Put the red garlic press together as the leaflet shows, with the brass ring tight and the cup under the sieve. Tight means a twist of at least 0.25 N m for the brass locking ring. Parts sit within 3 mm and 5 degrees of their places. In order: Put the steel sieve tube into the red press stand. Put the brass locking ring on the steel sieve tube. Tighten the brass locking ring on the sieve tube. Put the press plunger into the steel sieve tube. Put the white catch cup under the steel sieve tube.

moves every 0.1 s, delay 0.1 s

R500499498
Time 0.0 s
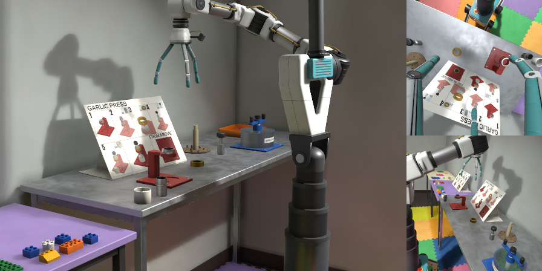C510 R478552817500600500435500424175t500404700i583548700m417548700e554493866

B500505504
B499518514
B497534527
R495501492 B495547538
B495553543
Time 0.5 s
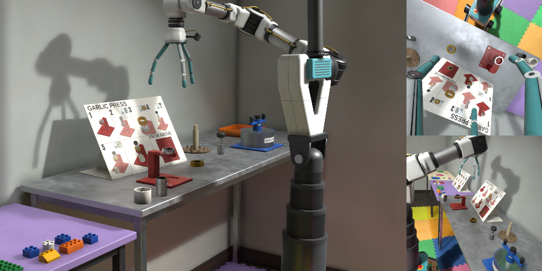C510 R472552806499600499439499421175t500404700i583548700m417548700e546493858

B495551541
B496542534
B497526522
hold
hold
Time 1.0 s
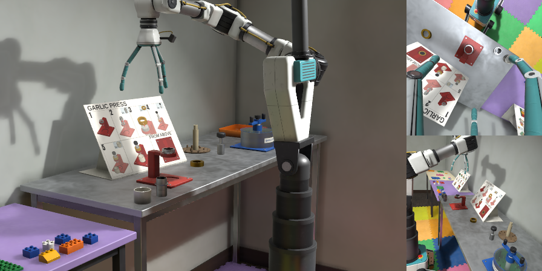C510 R453552768501600501449501414175t500404700i583548700m417548700e522493832

hold
hold
hold
hold
hold
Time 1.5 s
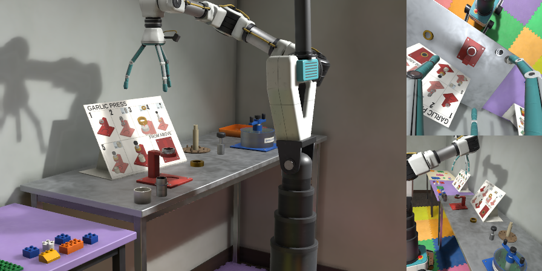C510 R456552773500600499449499414175t500404700i583548700m417548700e523493834

hold
hold
hold
hold
hold
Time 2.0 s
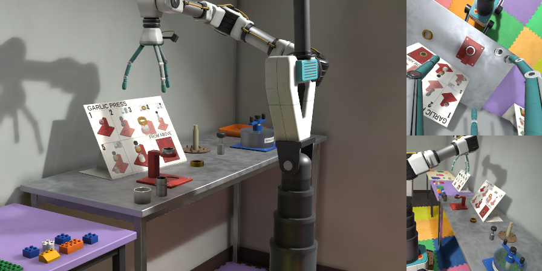C510 R455552771500600500449500414175t500404700i583548700m417548700e522493833

R502508493500499500500t500504500i497498500m503498500
R503519486500496500500t500509500i492495500m508495500
R506533477500490500500t500512500i490494500m510494500
R507542471500484500500t500511500i490495500m510495500
R508548467500477500500t500511500i490495500m510495500e485523493
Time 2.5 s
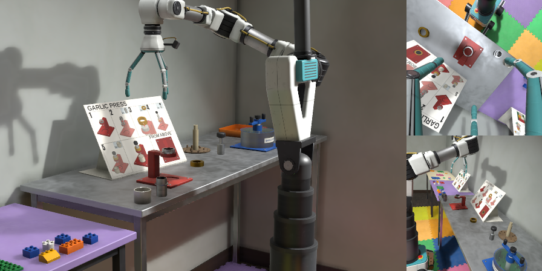C510 R457559767500600500455500411156t500416700i573542700m427542700e521496833

R509550466500472500500t500511500i491495500m509495500e483527491
R509550466500469500500t500511500i491494500m509494500e483529490
R509549467500468500500t500511500i491494500m509494500e483531489
R508548468500468501500t500511500i490494500m510494500e485528488
R509548468500468501500t500511500i490495500m510495500
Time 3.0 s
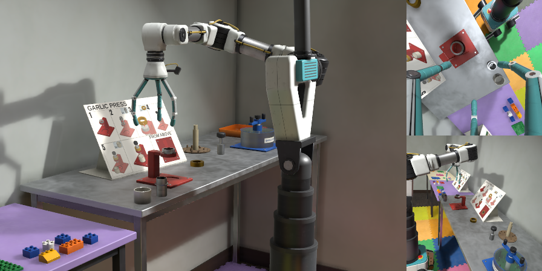C510 R460582753501600500497500400119t500435700i558533700m442533700e513508829

R509548467500469501500t500511500i490495500m510495500
R509549467500470500500t500511500i490494500m510494500
R508550467500472500500t500512500i490494500m510494500
R508549467500476500500t500512500i490494500m510494500
R507542472500483500500t500512500i490494500m510494500
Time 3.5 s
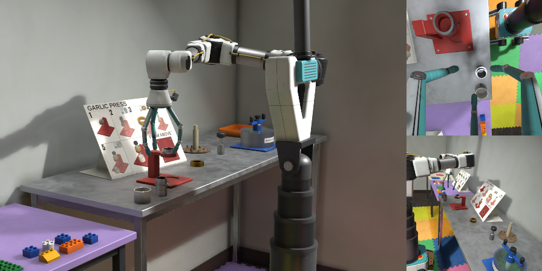C510 R464604739500600500542500409081t500454700i541524700m459524700e507521821

R506532478500491501500t500511500i490494500m510494500e494516486
R504518487500496501500t500505500i495497500m505497500
R502508494t500504500i495497500m505497500
Rt500505499i494497499m506497499
Rt500514497i483490496m517490496
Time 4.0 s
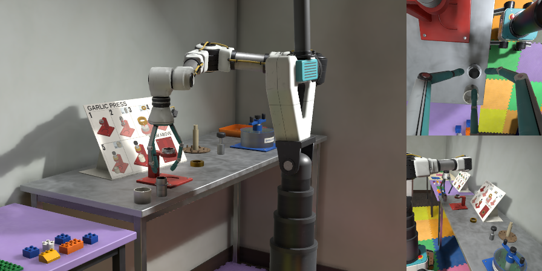C510 R466614732500600501552501415054t500467700i529517700m471517700e504528814

Rt500499500i499500500m501500500
Ri505503501m495503501
hold
R501498499
R501498498
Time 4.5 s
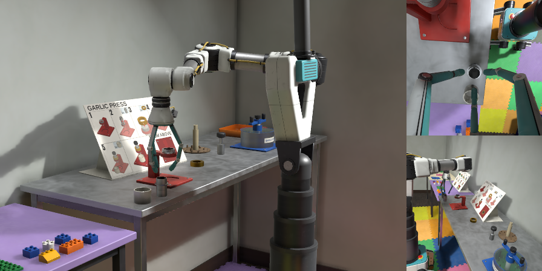C510 R466615732500600500552500415051t500468699i527516699m473516699e504528814

hold
hold
R501499499
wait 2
R501507500
R501514500
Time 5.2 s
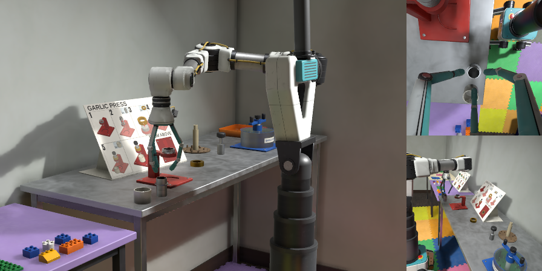C510 R466614732500600500552500415051t500468700i527516699m473516699e504528814

R501521501499500499500
R500521501
R500518500
R501515500
R501509499
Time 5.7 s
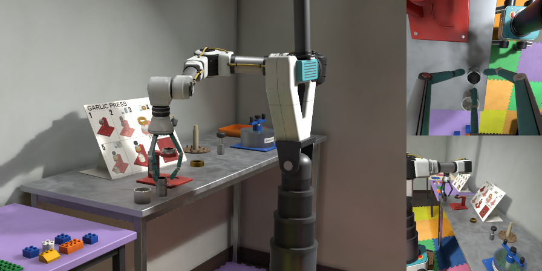C510 R466623732501600499552499415051t500468700i527516699m472516699e504533815

hold
hold
hold
Rt500503500i498499500m502499500
Rt500508500i493496500m507496500
Rt500512500i490494500m510494500
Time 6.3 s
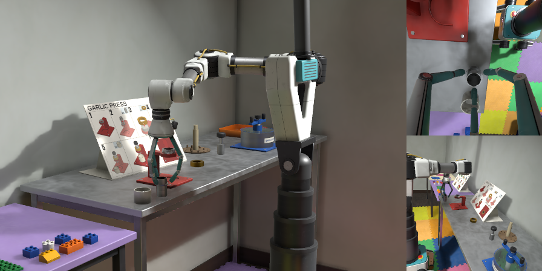C510 R466625732501600499552499415048t500470700i526515699m474515699e504534815

Rt500512500i490494500m510494500
Rt500502499i498499499m502499499
Rt500505497i492495497m508495497
Rt500511495i486491494m514491494
Rt500512496i485491494m515491494
R500497499
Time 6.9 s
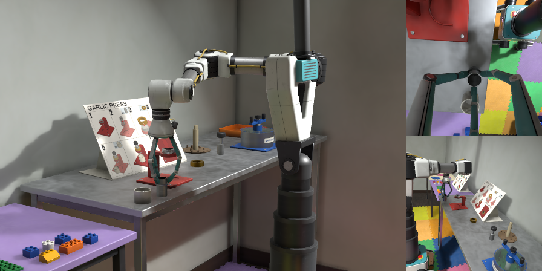C510 R466625732501600499552499415031t500478698i519511699m481511699e504534815

R500488499i485491495
R500476501501498500500m514492495
R501461507501495499500
R501450514502492498500e505471509
R502447524502489497500e508469515
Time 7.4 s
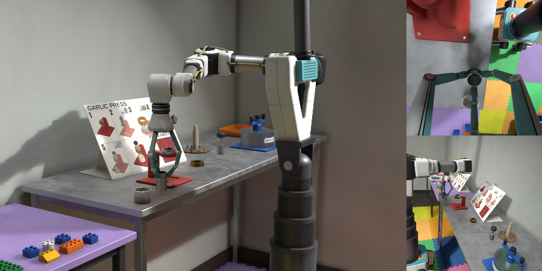C510 R466618733501600500554500416031t500479698i519511699m481511698e504531815

R502449533503486496500
R503455541503485496500
R504460546504484496500
R504465549504485496500
R504469551504485496500
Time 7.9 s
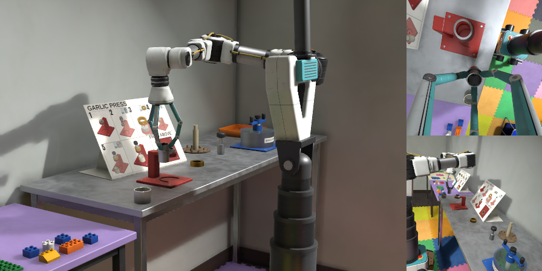C510 R467597748505600504570500428031t500479698i519511699m481511698e509519825

R504474553504486497500e518488530
R504480553504488498500e520490531
R504495541503492498500e514498525
R503508526e509504517
R502512511501498499500e503508508
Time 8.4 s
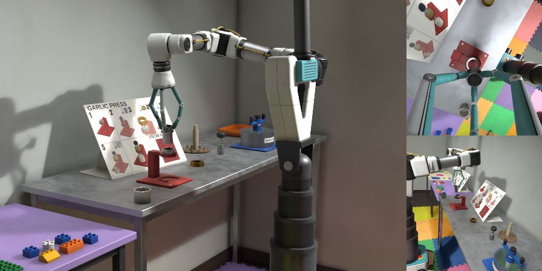C510 R468587772507599511582500443031t500479698i519511699m481511698e517514838

Re501504503
R500501499
hold
R500499498
hold
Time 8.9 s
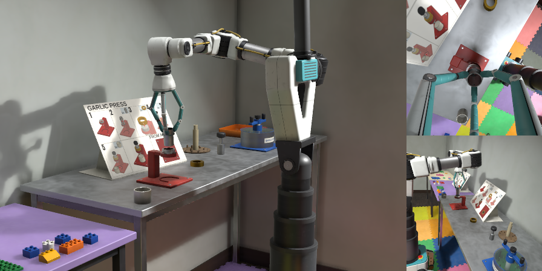C510 R469591775508599511583500445031t500479698i519511699m481511698e517516840

Rt500510498m515493495
R500499498
hold
hold
R500500498
R500502499
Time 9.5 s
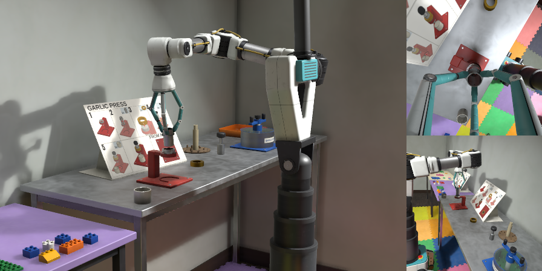C510 R468591775508599511583500445031t500478699i519511699m482511698e517516840

R500504499
R500506499
R501506499
R501506499
R500504498
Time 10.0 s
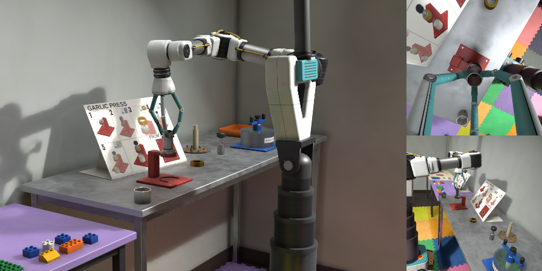C510 R468593775508599511583500445031t500478699i519511699m482511698e517517840

R499502497
R499501497499500501500
hold
R501501499497500502500
R502501501496500503500
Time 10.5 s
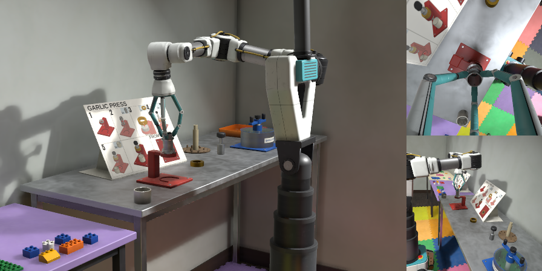C510 R468595774507599510583500445031t500478699i519511699m482511698e517519841

R503502502495500503500
R504503503495500504500
R503504503494500504500i484492494m514492495
R503505503495500504500
R503505502496500502500
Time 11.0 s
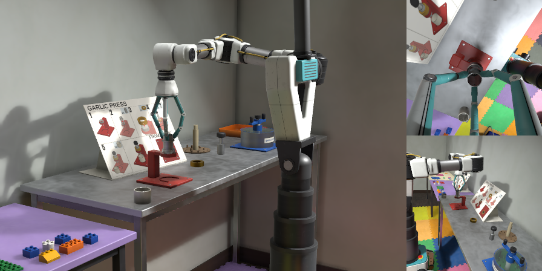C510 R469596775502600503583500445031t500478699i519511699m481511698e521521847

R502505500498500501500
R500505499
R500506498
R500506499
R501506498
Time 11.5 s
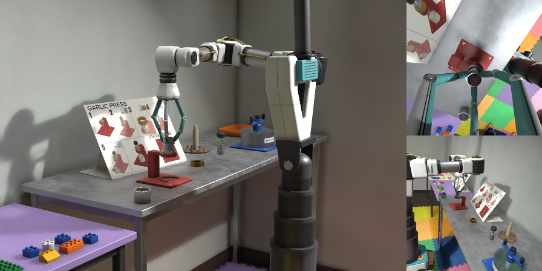C510 R469599776500600500583499445031t500478699i519511698m481511698e523524850

R500505498
R500505498
R500505499
R500505499
R500505499
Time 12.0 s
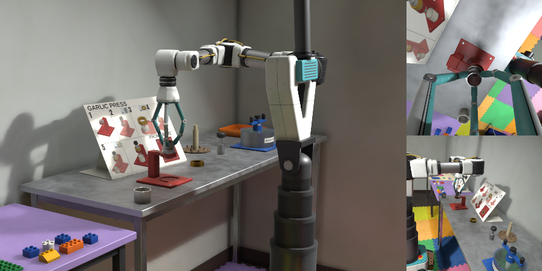C510 R469602776500600500583499445031t500478699i519511698m481511698e522526850

R500505499
R500505499
R500505499
R500505499
R500499499
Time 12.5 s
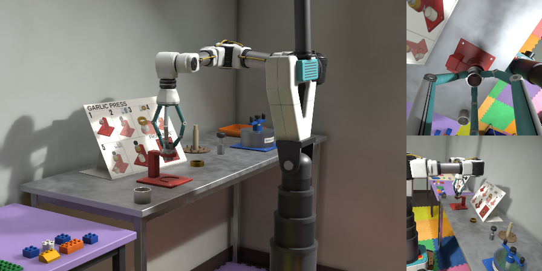C510 R469604776500600500583500445030t500479699i519512698m481511698e522527850

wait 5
Rt500509497i486491495
R500500498t500504499i493496498m507496498
Rt500499500i500501500m500500501
Ri501501500m499501500
R501498498t500499500i501501500m498501500
R501488499t500498500i501501500
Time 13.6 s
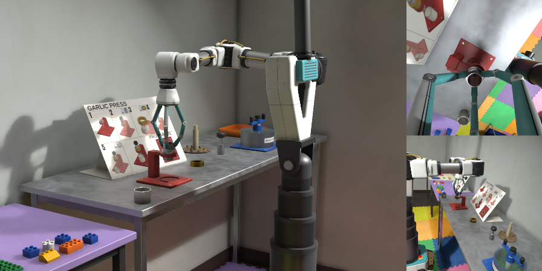C510 R469604776500600500583500445034t500477699i521513698m480512699e522527850

R502477501t500497500i502501500m497501500
R506467513500501500500t500490500i508504500m492504500
R511467526500502500500t500485501i513507501m487507501
R516482541500503500500t500486501i512506501m488507501
R520501550500504500500e537501535
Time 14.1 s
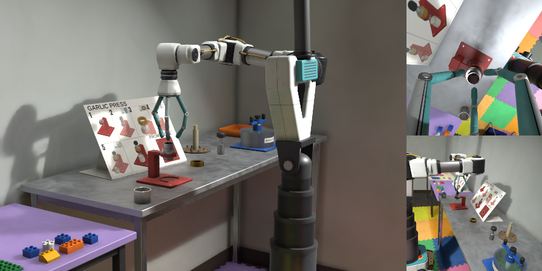C510 R470595780500600500583500444055t500466699i529517699m471517699e526523853

R521518553500504500500
R521526552500505500500i501501500
R521529551501505500500
R521530550501505499500
R520529550501505500500
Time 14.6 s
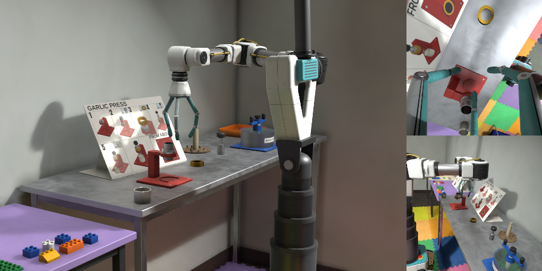C510 R479601803500600499579500439070t500458700i536521699m464521700e543527869

R520530550501504500500
R520530551501504500500e545515522
R521530551501504500500
R521529550500504500500
R520528549500503500500
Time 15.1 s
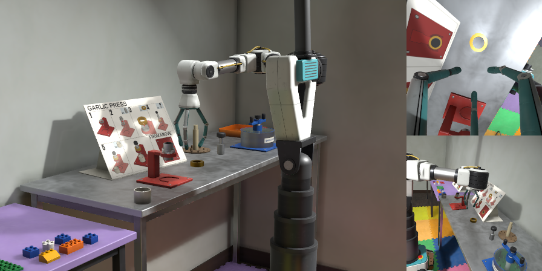C510 R487615826500600500575500434070t500458700i536521699m464521700e561534879

R517524542
R514519532501501500500
R508510518
R503504507
hold
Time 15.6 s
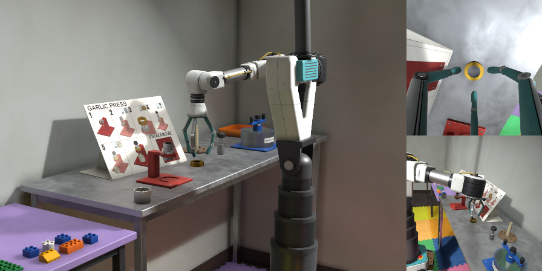C510 R494625843500600500573500431070t500458700i536521699m464521700e575540884

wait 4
R500498499
hold
hold
R500506499
R500514499
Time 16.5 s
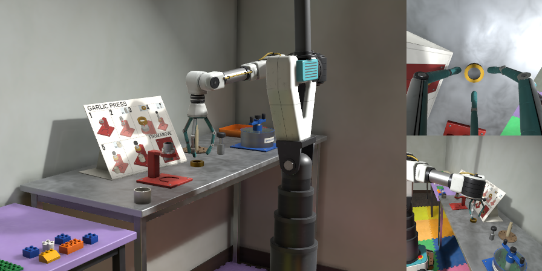C510 R494625844500600500573500431070t500458700i536521699m464521700e575540884

R501521499e499507499
R500521499
R500519498500500500500
R500515498
R500509499
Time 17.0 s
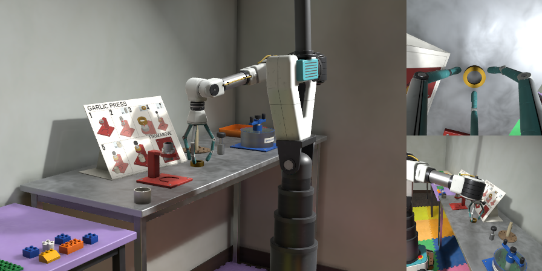C510 R494633844500600500573500431070t500458700i536521699m464521700e575542883

hold
R501500498
hold
hold
Rt500503500i498498500m503498500
